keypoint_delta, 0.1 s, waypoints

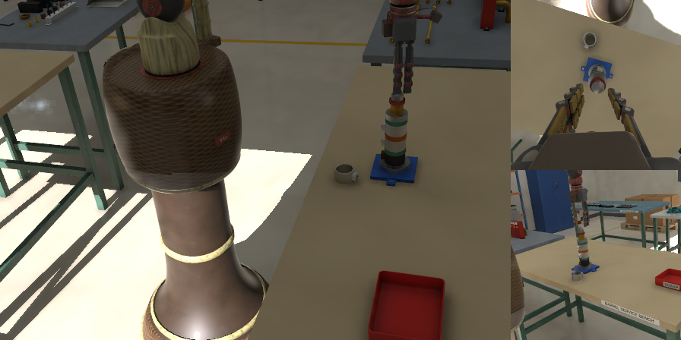R 309 698 1425, 0 100 -1, 0 1 100, 52. Base. Camera 978, -5 55 83, 100 9 0

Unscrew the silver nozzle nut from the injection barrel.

R498510502501501500500501500 B501499500
